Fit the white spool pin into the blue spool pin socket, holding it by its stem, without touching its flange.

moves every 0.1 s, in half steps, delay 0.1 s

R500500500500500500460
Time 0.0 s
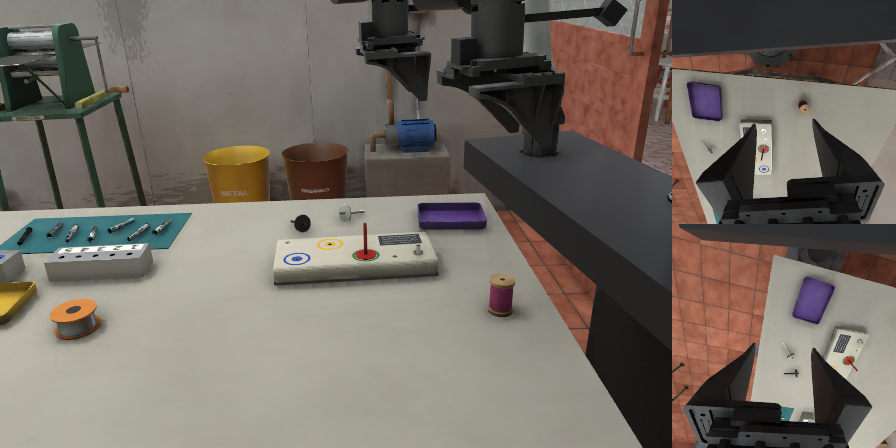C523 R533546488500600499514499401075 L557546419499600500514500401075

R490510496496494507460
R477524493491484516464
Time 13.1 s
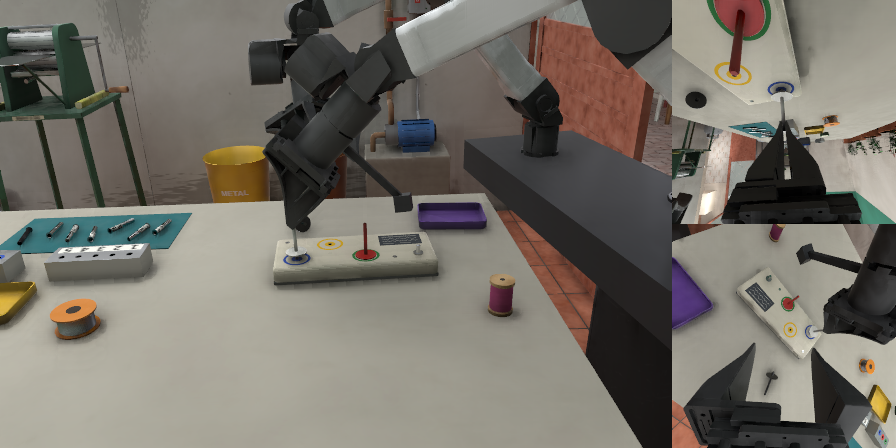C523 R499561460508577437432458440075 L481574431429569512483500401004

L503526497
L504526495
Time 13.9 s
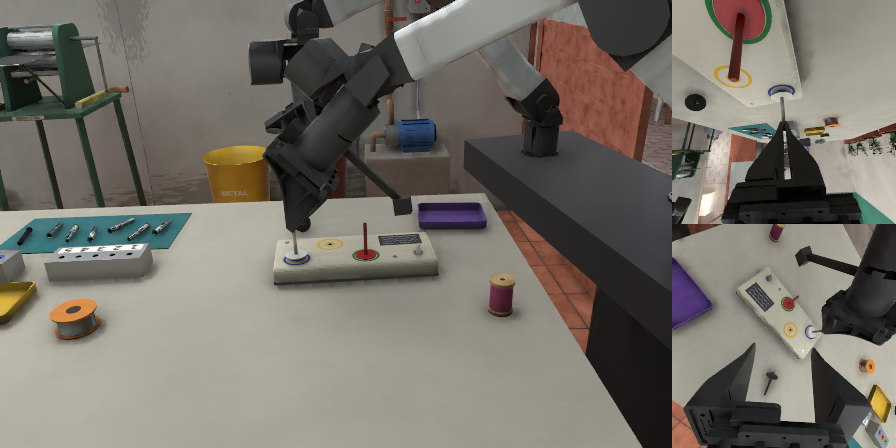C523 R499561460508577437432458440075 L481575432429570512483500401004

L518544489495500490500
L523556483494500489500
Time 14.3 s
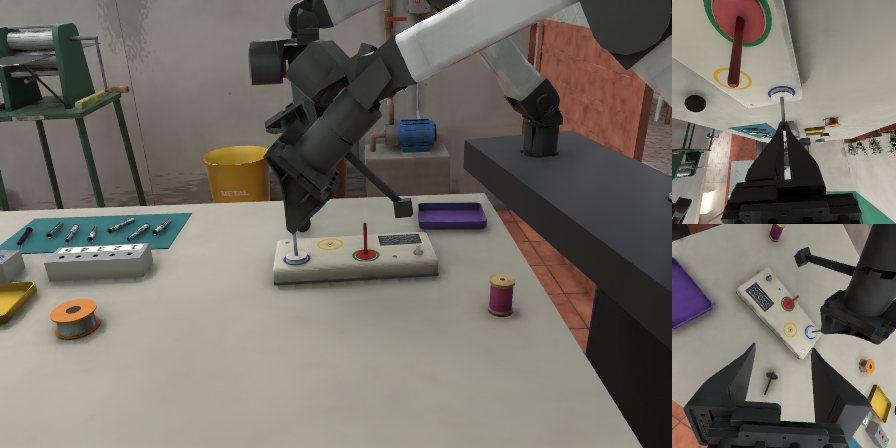C523 R499561460508577437432458440075 L482576432429569513483500402004

L537580476487500478500
L540580479
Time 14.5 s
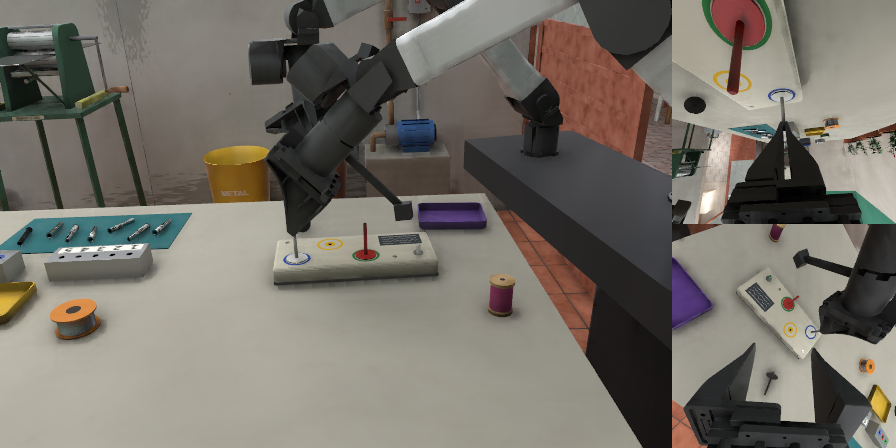C523 R499561460508577437432458440075 L482577432429569512483500402004

hold
hold
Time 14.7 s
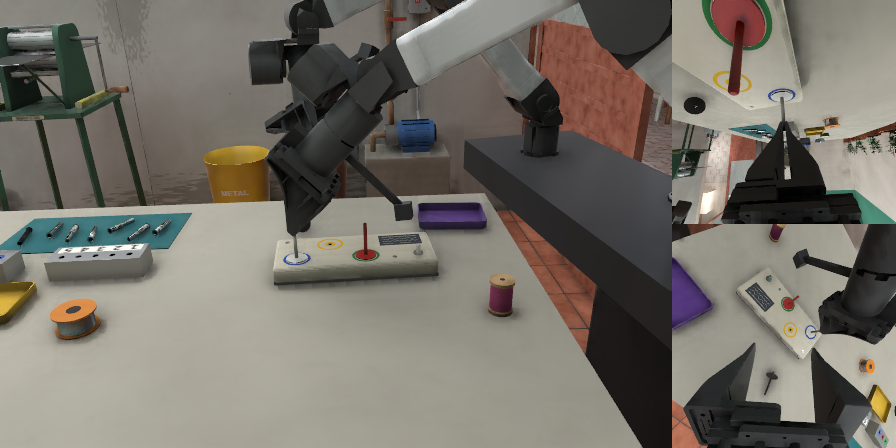C523 R499561460508577437432458440075 L482577432428569512483499401004

L525550487493500486500
L512526495498502493526
L508524494497500495500
L511524499
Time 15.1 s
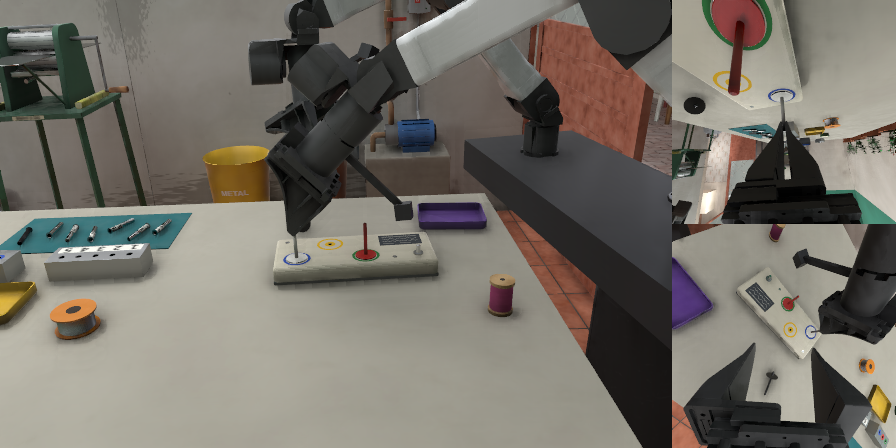C523 R499561460508577437432458440075 L481576432428568512483500401005

hold
L507512495
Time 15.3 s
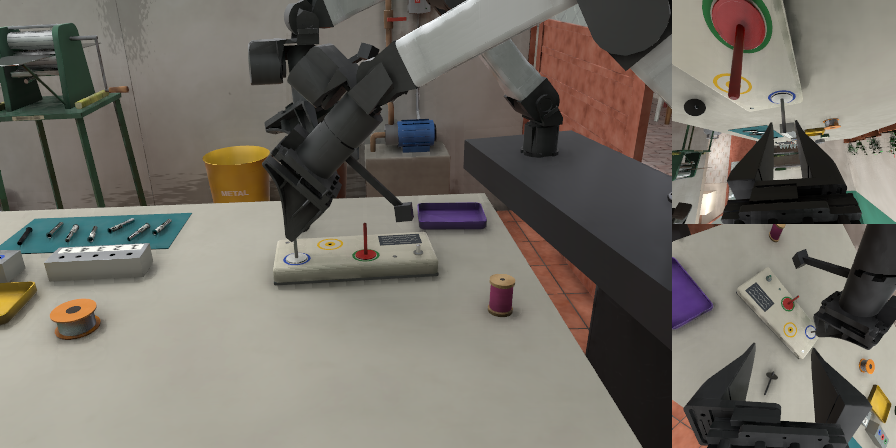C523 R499561460508577437432458440075 L482577432429569512483499401030

L508492499500500497500
L511470499500500500500
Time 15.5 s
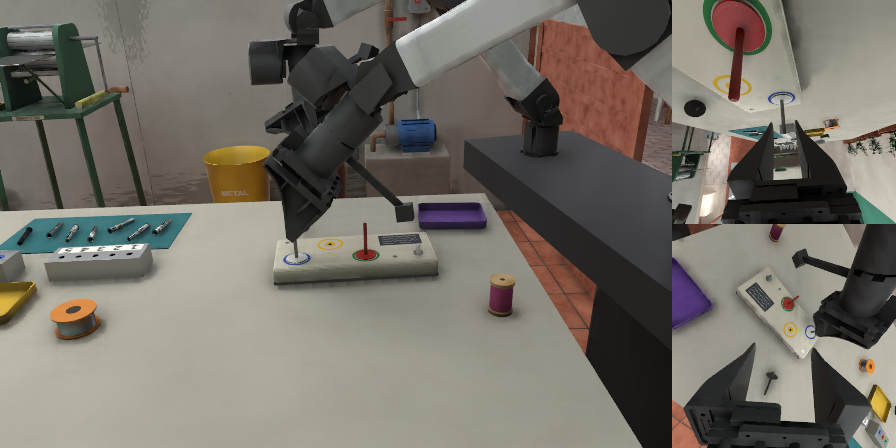C523 R499561460508577437432458440075 L482577432429569512483499401030

L516444500
L517422502502500504540
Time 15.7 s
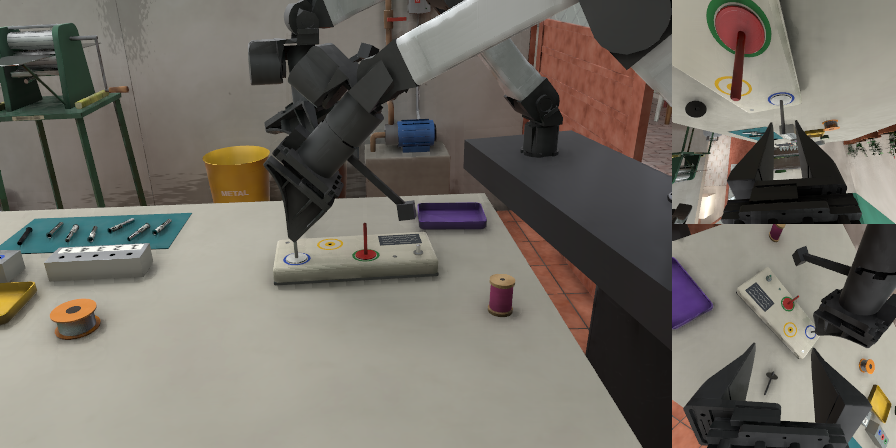C523 R499561460508577437432458440075 L483576432429570511483499401030

L523406501502500504540
L527400499503500503540
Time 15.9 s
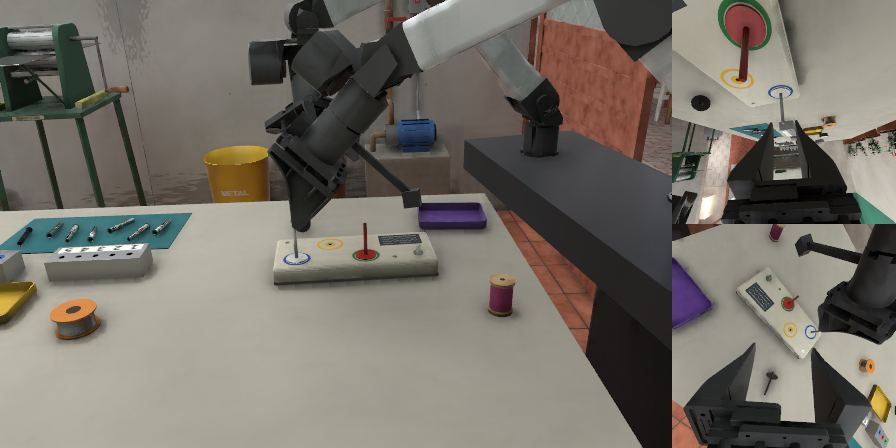C523 R499561460508577437432458440075 L486569431429570511483499401030

L524416500503500503540
L520440499502500501540
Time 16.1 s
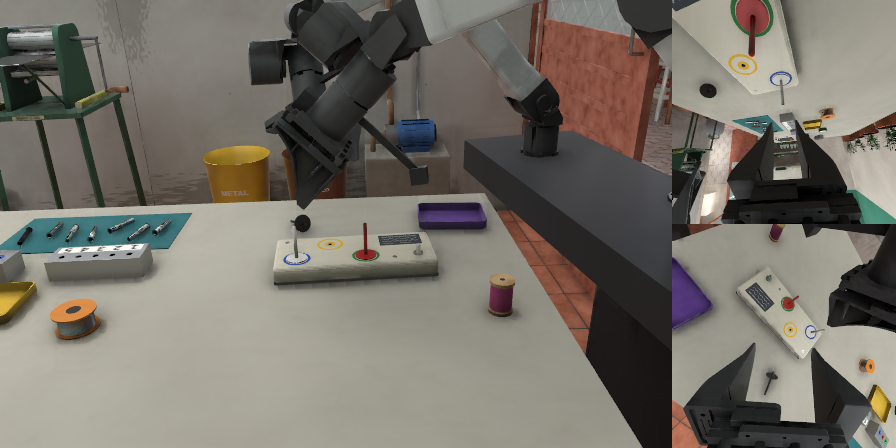C523 R499561460508577437432458440075 L488560431429569512483499402030

L511468499500500500539
L506484500
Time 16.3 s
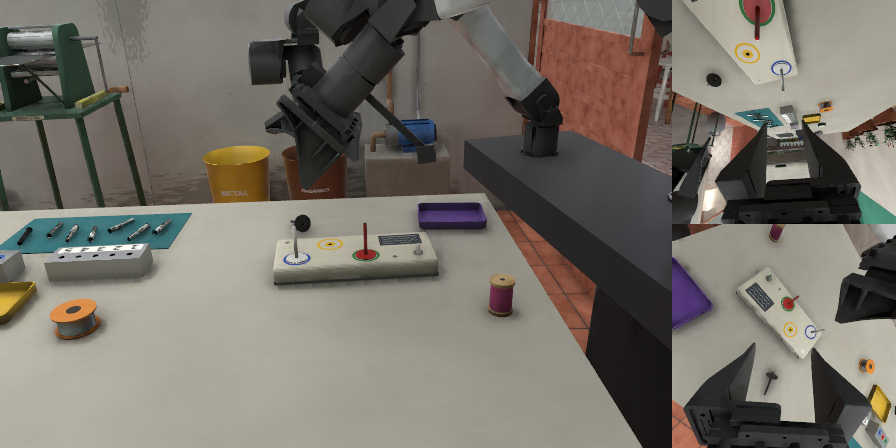C523 R499561460508577437432458440075 L489556431429569512482499402058

hold
hold
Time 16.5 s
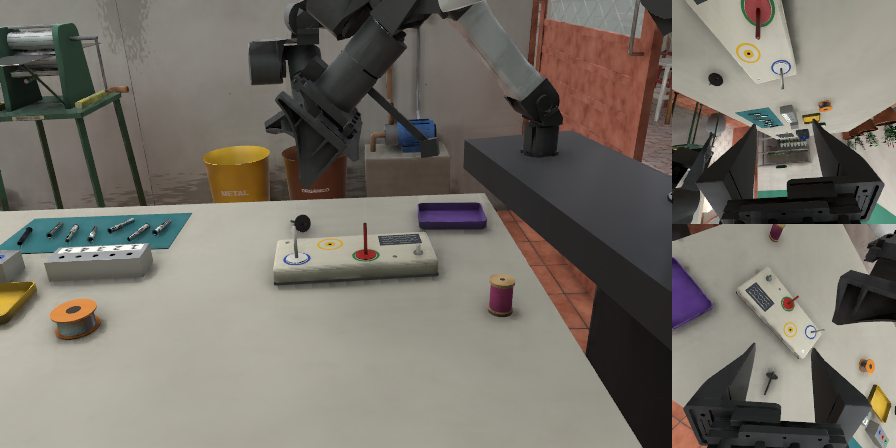C523 R499561460508577437432458440075 L490556431429570512482499402075

hold
hold
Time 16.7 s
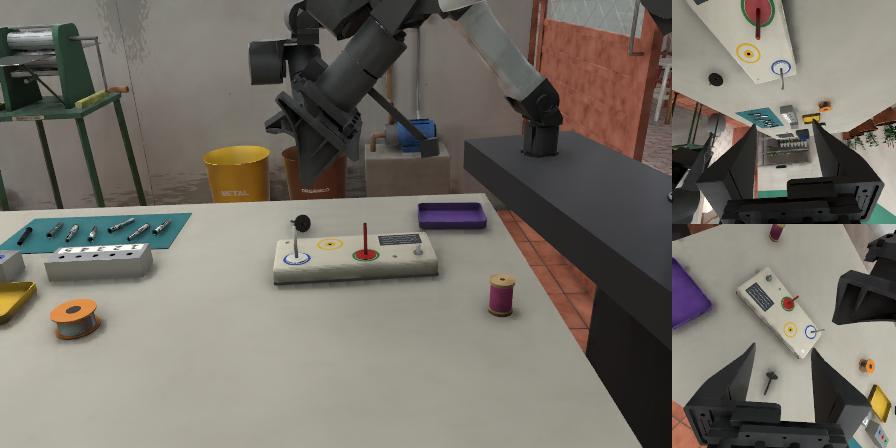C523 R499561460508577437432458440075 L490556431429570512482499402075

hold
hold
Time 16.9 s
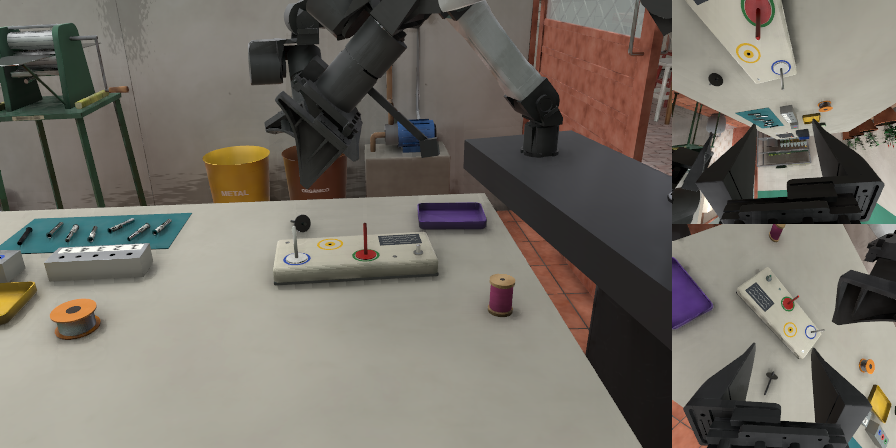C523 R499561460508577437432458440075 L490556431429570512482499402075

hold
hold
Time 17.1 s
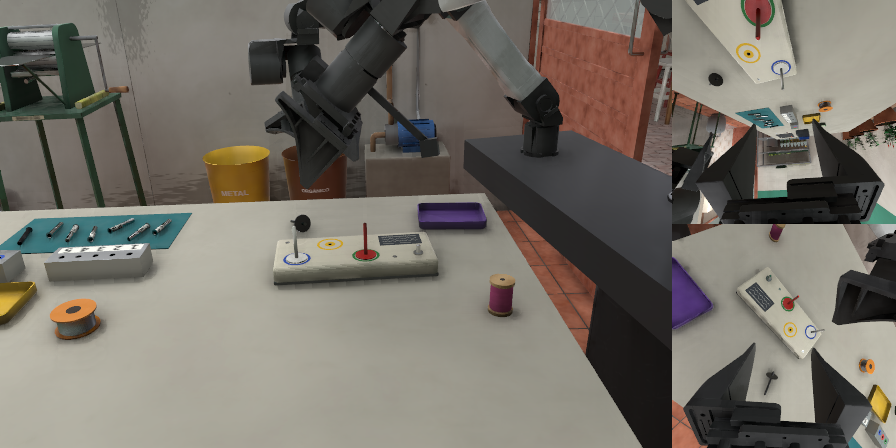C523 R499561460508577437432458440075 L490556431429570512482499402075

done
